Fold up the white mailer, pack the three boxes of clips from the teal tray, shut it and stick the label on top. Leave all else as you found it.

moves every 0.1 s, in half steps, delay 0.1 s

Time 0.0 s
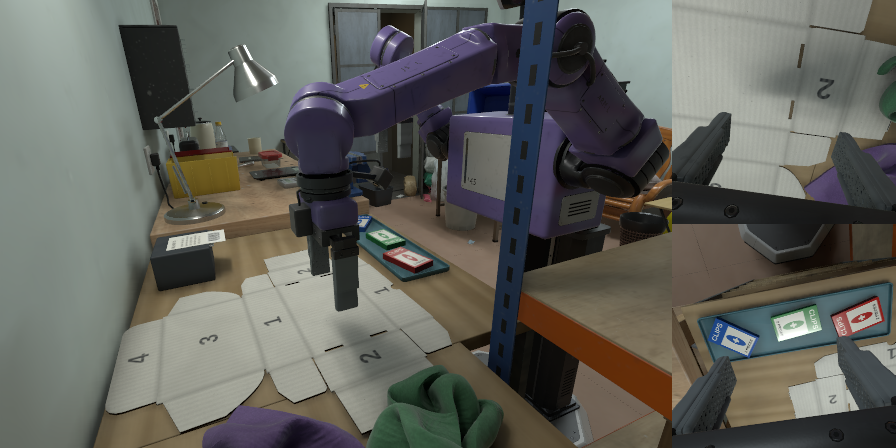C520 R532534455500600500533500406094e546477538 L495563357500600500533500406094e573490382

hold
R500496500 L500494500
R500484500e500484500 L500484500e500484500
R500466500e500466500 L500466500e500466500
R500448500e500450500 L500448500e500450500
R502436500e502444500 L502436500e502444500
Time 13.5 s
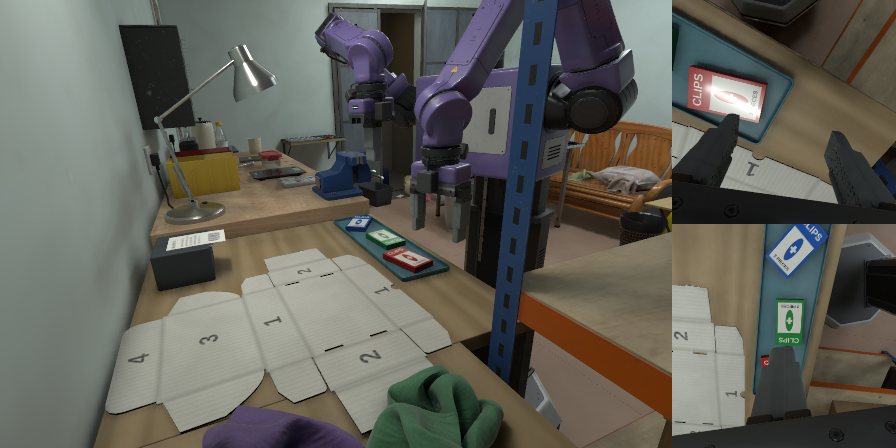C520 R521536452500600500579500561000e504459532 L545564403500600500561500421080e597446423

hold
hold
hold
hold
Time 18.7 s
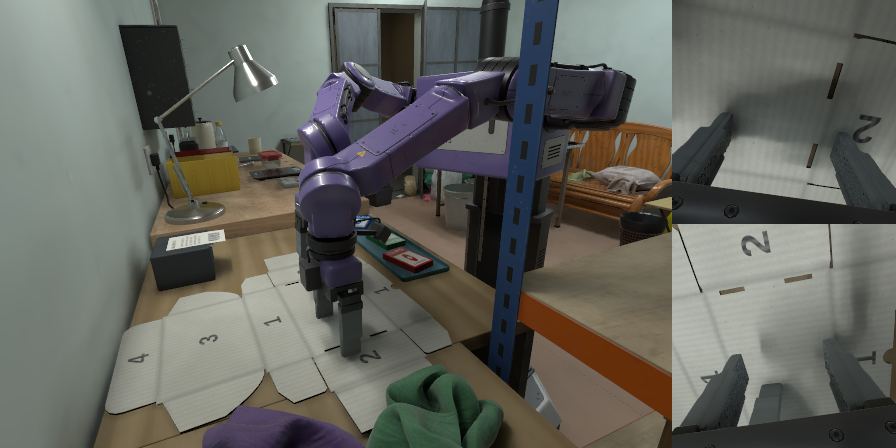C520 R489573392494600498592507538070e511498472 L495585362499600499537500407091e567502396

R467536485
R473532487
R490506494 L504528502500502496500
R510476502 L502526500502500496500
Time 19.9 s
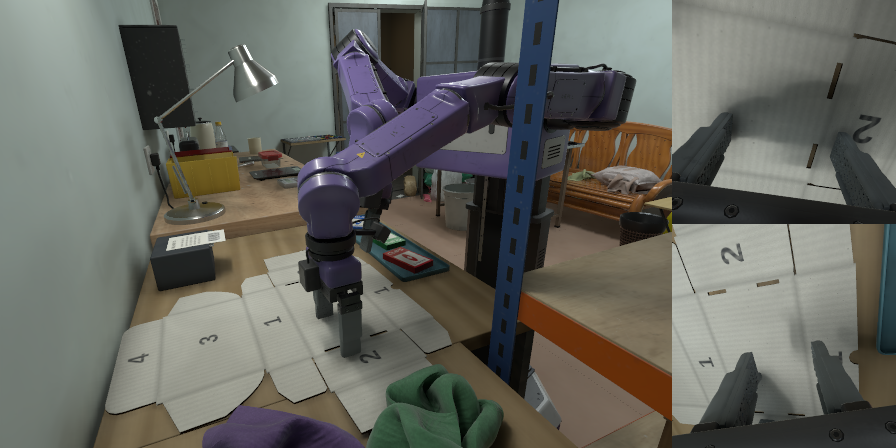C520 R506567399473596489589529536050e516476479 L495585362499600500537500407091e567504396

R535504514
hold
R500504498500500500500
hold
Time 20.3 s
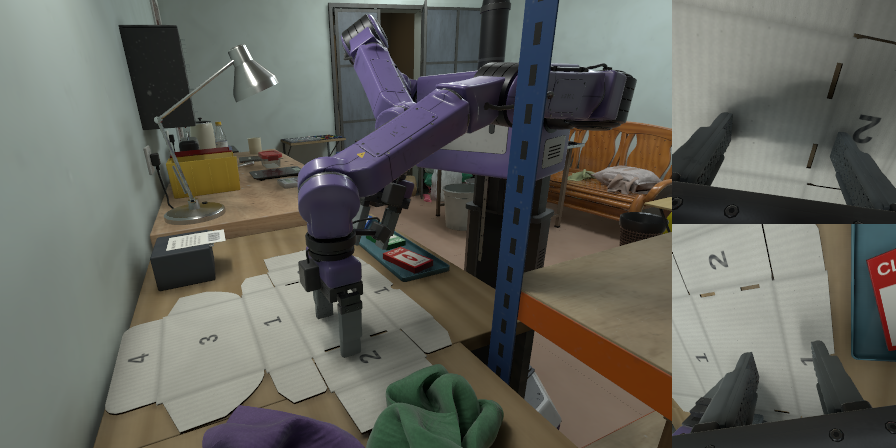C520 R511567401468594487587535535050e520471479 L495585362500600500537500407091e567504396

hold
R498484496504500494520
R500476496507500486500
R504508494513500467500
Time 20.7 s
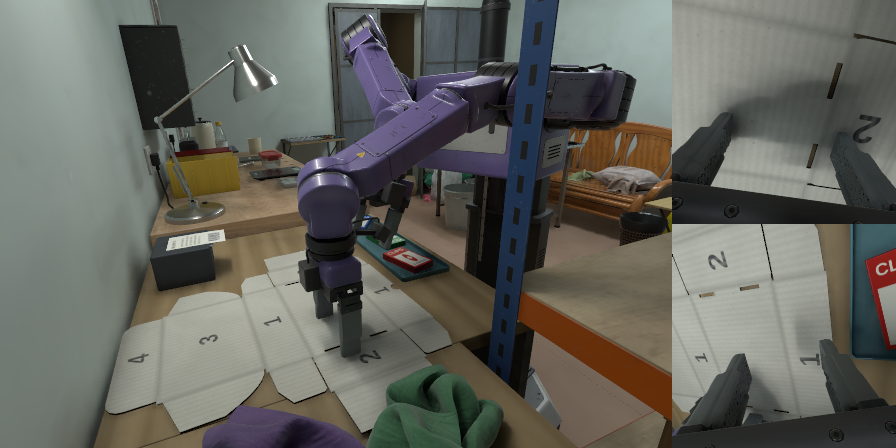C520 R511565401471595488588531535070e519471480 L495585362499600500537500407091e567504396

R508558494518500455500
R506586494516500459500
R502584494
R500568496504500490500e487548487
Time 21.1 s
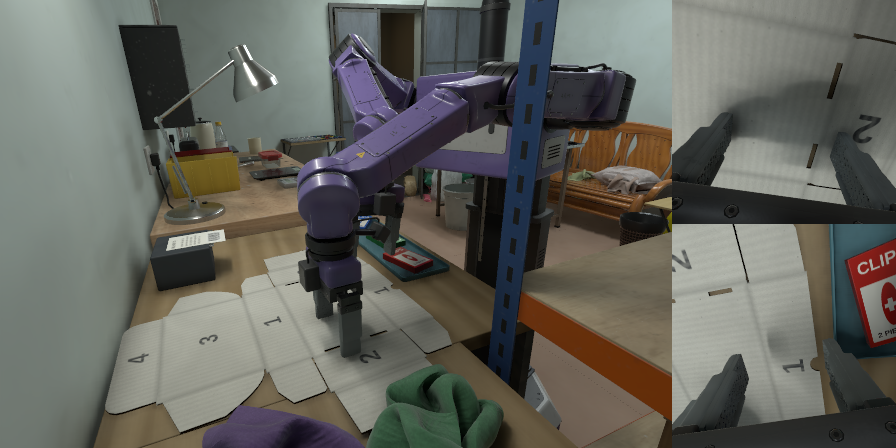C520 R513575401492600497593508537070e512484477 L495585362500600500537500407091e567504396

R500556496e493536488
R500546496e496528492
R498538496
R498528496
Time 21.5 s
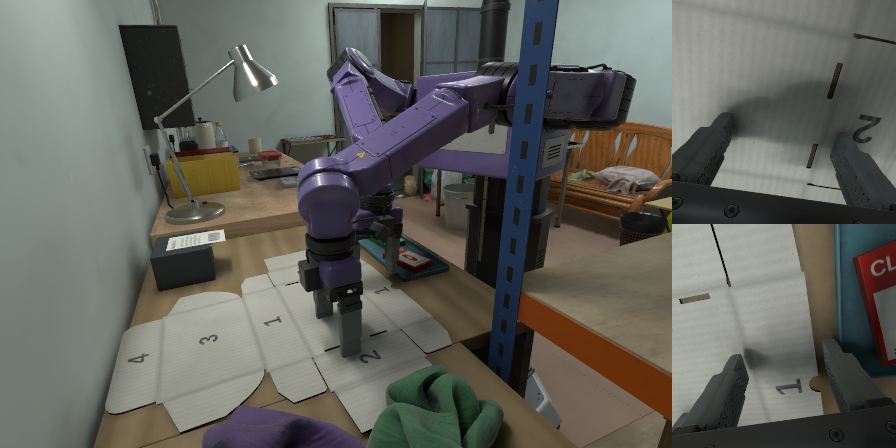C520 R513584401494600497593507537070e511489475 L495585362500600500537500407091e567504396

R494518496
R486510493 L504528502498502498500
R477506489 L506530502496504498500
R475504489
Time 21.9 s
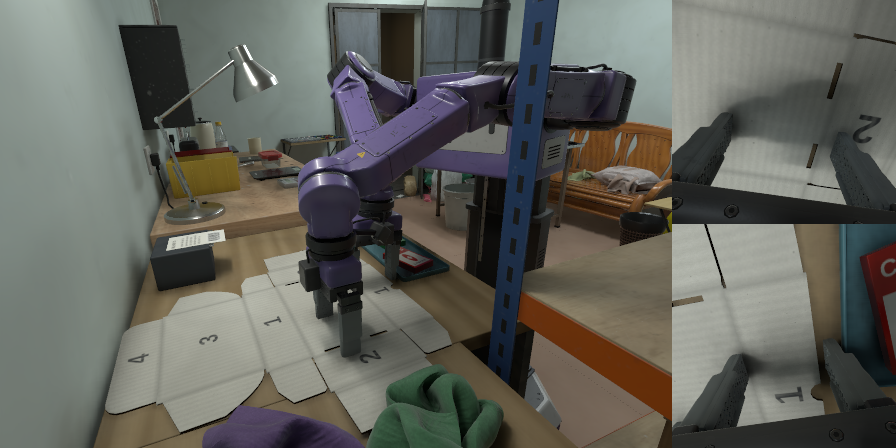C520 R512585400494600497593507537071e511491475 L495585362499600499537500407091e567503396

R482502491
R486500493
R486494495 L506530502498504494500
R486488495
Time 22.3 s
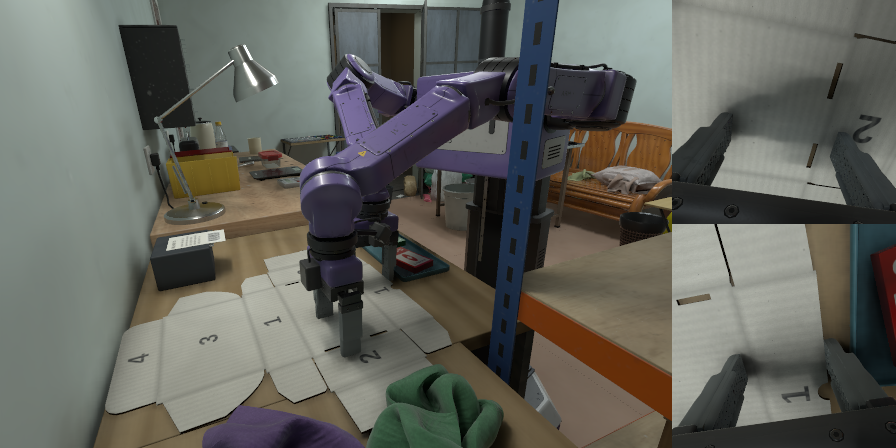C520 R511585400495600498593506537072e510492475 L495585362498600499537500407091e567502396

R488482495
R486478495
R484472493
R478466491
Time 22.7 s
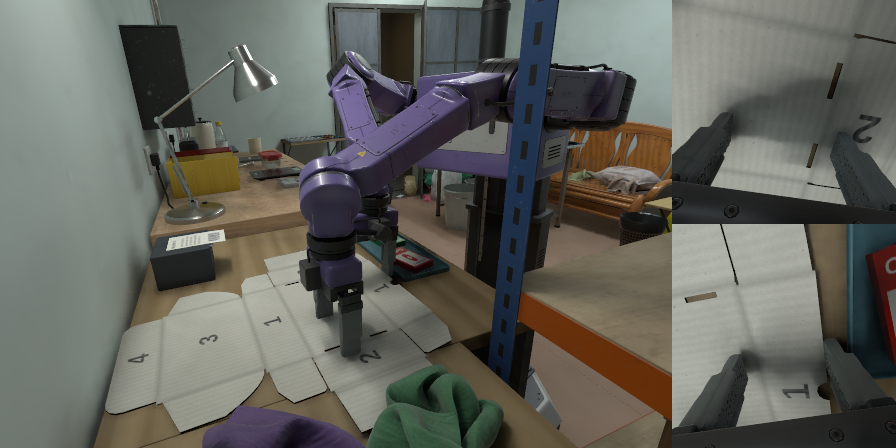C520 R511582400495600498593506537072e510489475 L495585362499600499537500407091e567503396

R473462489
R465460486
R467464485
R457466482
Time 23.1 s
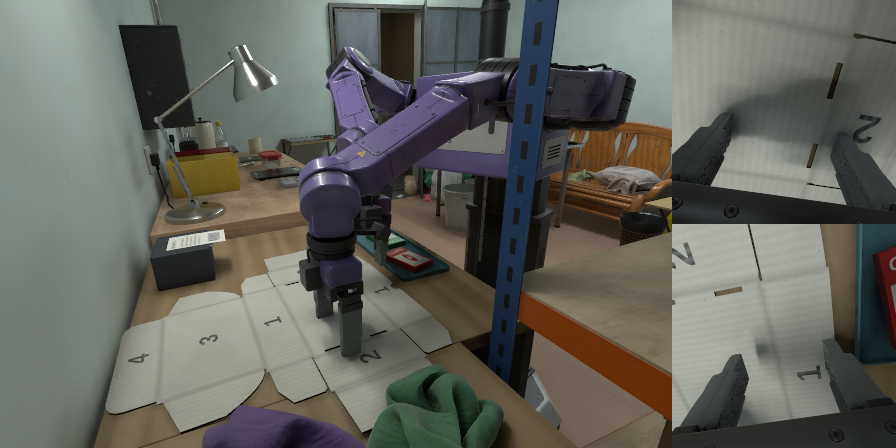C520 R506575398494600497593507537070e510487476 L495585362499600499537500407091e567502396

R449472480
R441482477
R437494473
R435510473
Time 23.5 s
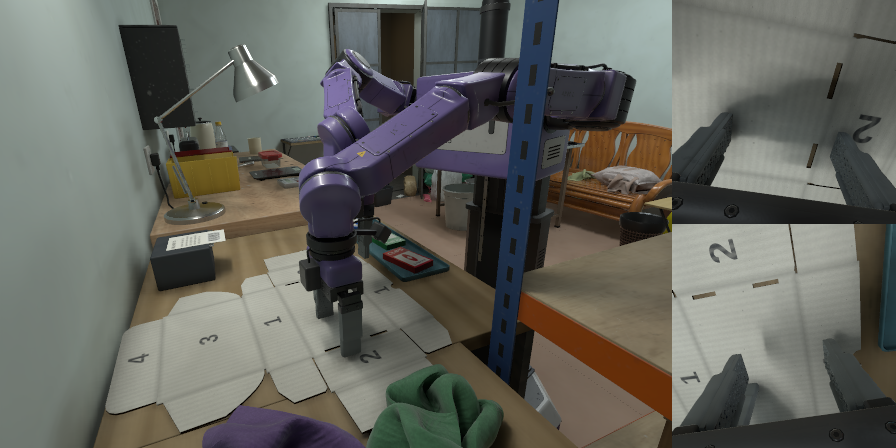C520 R497570395494600497593507537070e510491475 L495585362499600499537500407091e567502396

R435522473
R445530478
R457536482
R467538485
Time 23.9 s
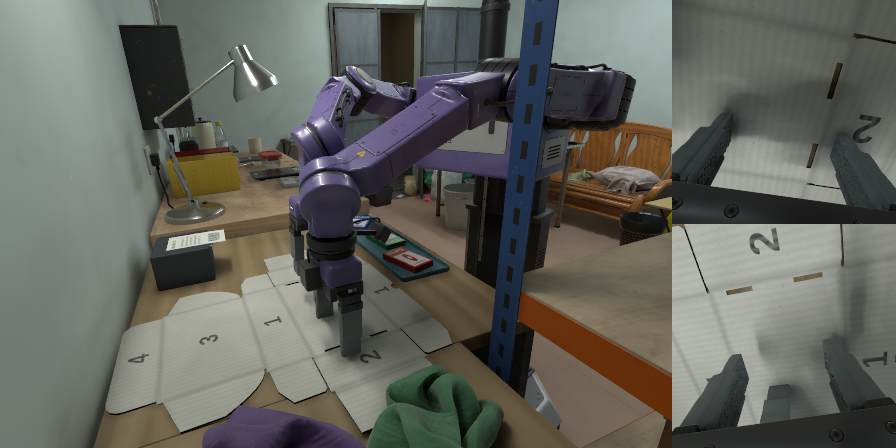C520 R488574391494600497593507537070e512500471 L495585362499600499537500407091e567502396

R473532487
R490506492 L504528500500502496500
R510476502 L502526500502500498500
R532450509498498504500e475432527
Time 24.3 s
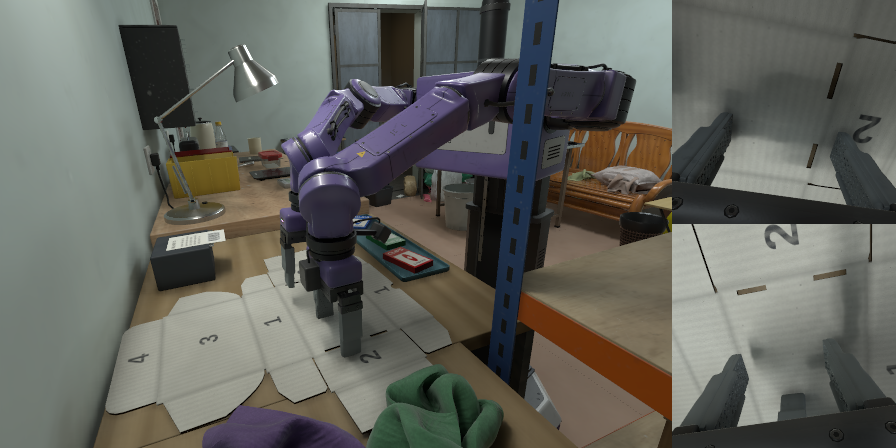C520 R486576391494600497593507537070e513503470 L495585362499600500537500407091e567503396

R549440516498500508480 L500526500
R563454523495500514500
R573474529493500520500
R578494533491500524500
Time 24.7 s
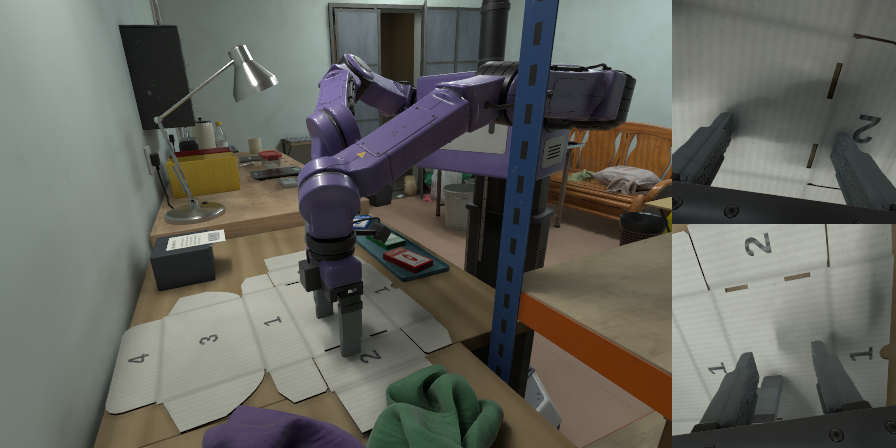C520 R498567395484598493591518537050e511487476 L495585362499600500537500407091e567504396

R578502533489500527500
R569504531491500524500
R557504525493500520500e544446504
R533504515497500512500e528470501
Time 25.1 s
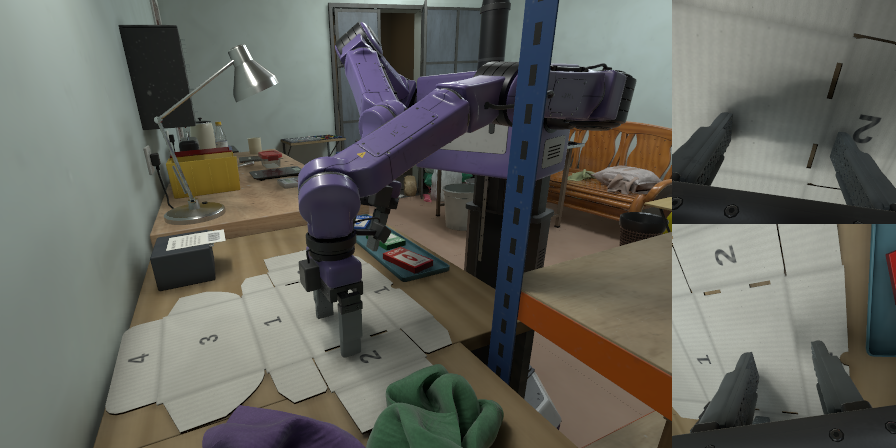C520 R509567400470595488588532535050e518473479 L495585362499600500537500407091e567504396

hold
R500504498
hold
hold
hold
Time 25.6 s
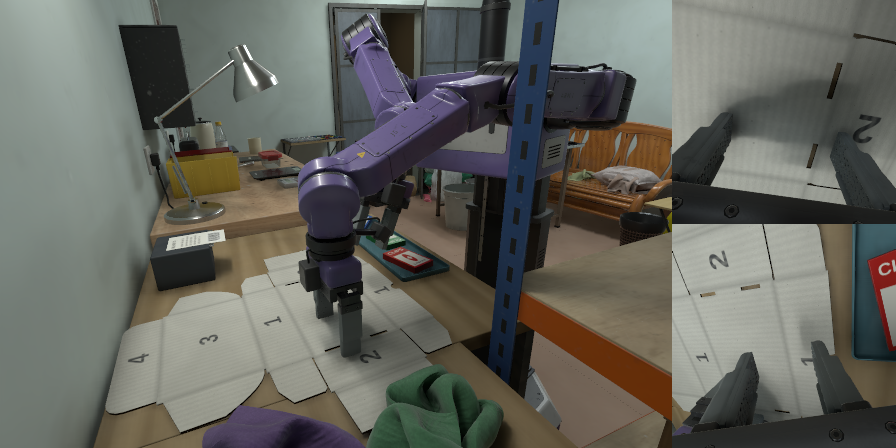C520 R511567401468594487587535535050e520471479 L495585362499600500537500407091e567504396

hold
R496504494
R494506492
hold
R494506494
hold
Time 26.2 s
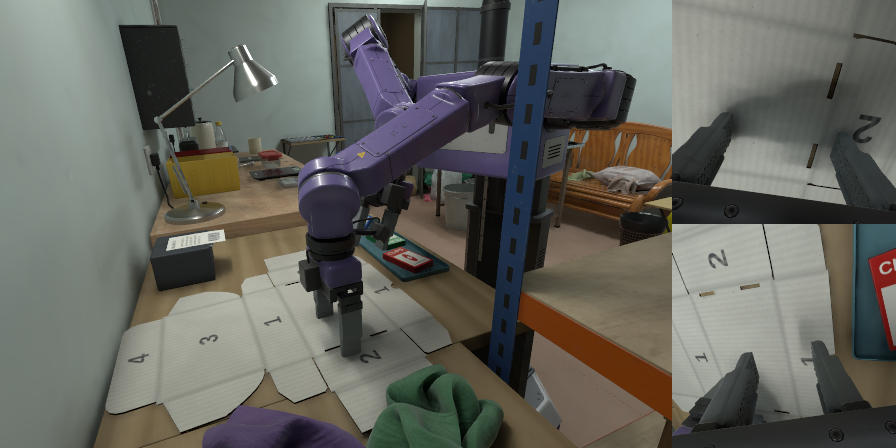C520 R511567401468594487587534535050e520472478 L495585362499600500537500407091e567504396

hold
R498486496504500494520
R500476496505500486500
R504508494513500467500
R508558494518500455500
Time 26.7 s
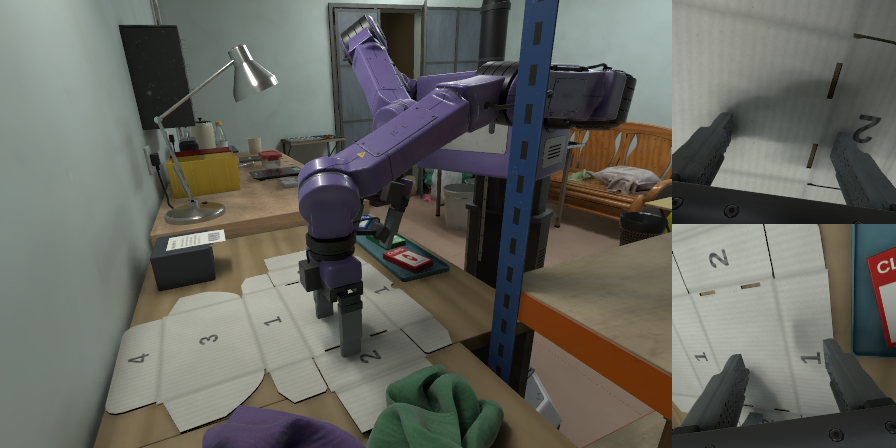C520 R511565401475596490589527536070e517473479 L495585362499600500537500407091e567504396

R504586494516500459500
R500584494511500475500
R500568496e487550487
R502556496
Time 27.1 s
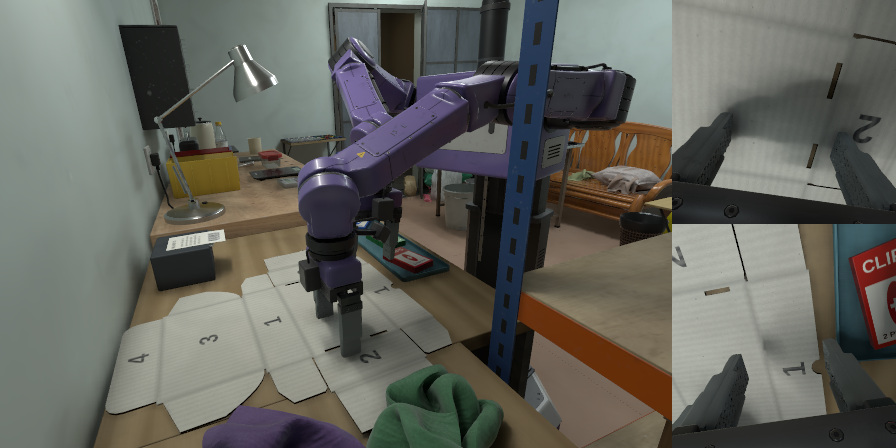C520 R512577400493600497593507537070e511486476 L495585362499600500537500407091e567504396

R500546496
R498538496
R496528498
R494520496
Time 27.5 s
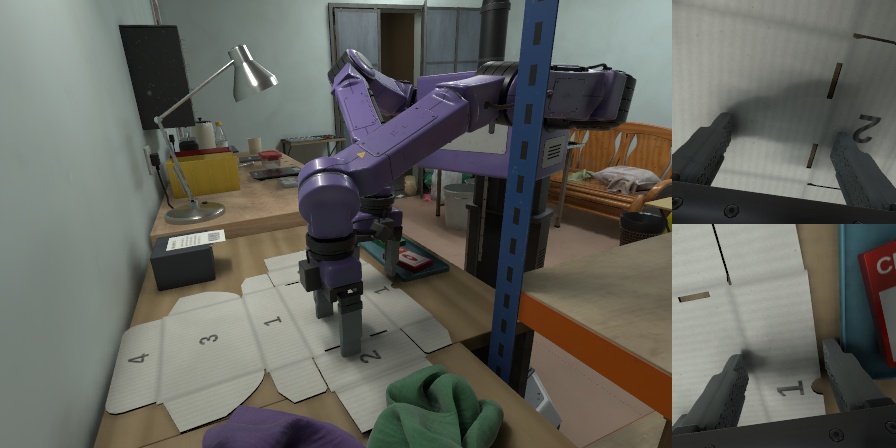C520 R513585400493600497593507537070e511490475 L495585362499600500537500407091e567504396

R484512493 L504528500498502498500
R475508487 L506530502496504496500
R471508487
R477506489
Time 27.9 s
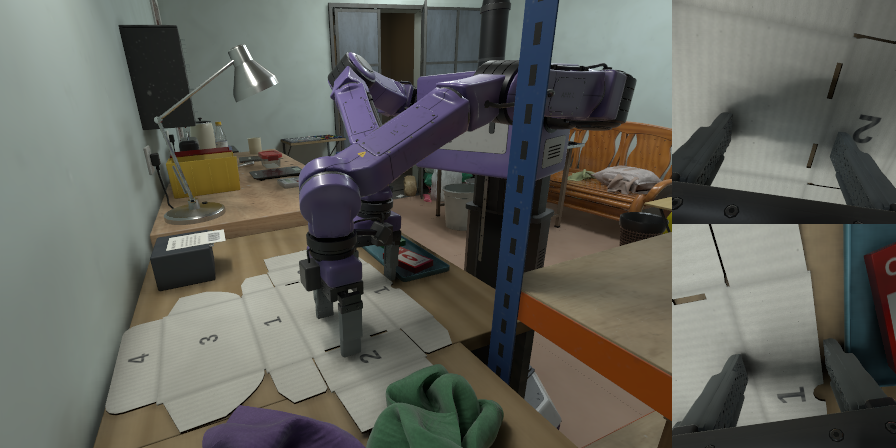C520 R511585400495600498593506538072e511492474 L495585362499600499537499407091e567503396

R480502491
R480498491
R482490491
R482484491
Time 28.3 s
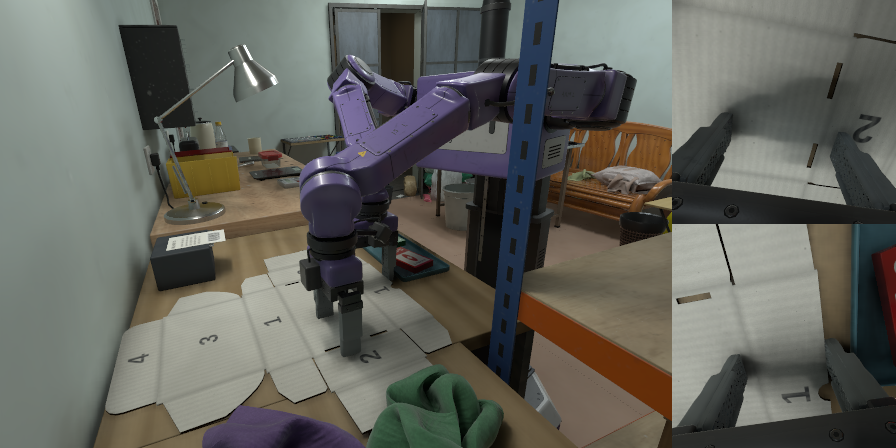C520 R511585400495600498592505538073e511492474 L495585362498600499537500407091e567503396

R482476491
R478472491
R473468489
R469464485
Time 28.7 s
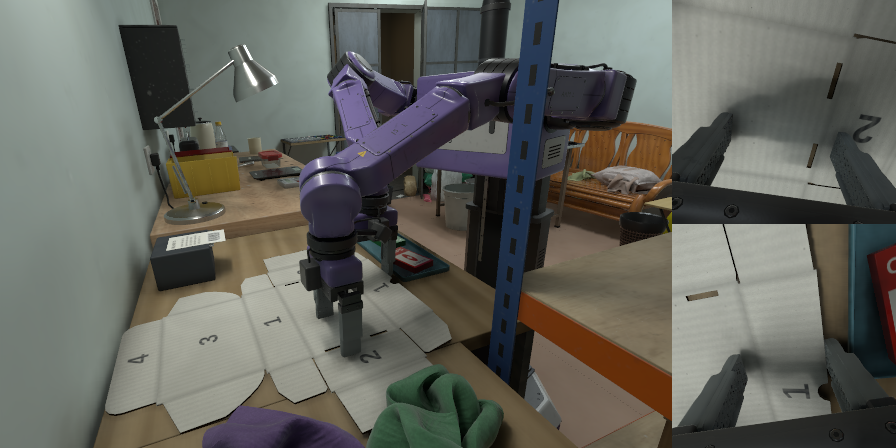C520 R510581399495600498592505538073e511489475 L495585362498600499537500407091e567503396

R459462484
R451460480
R443468477
R435476475
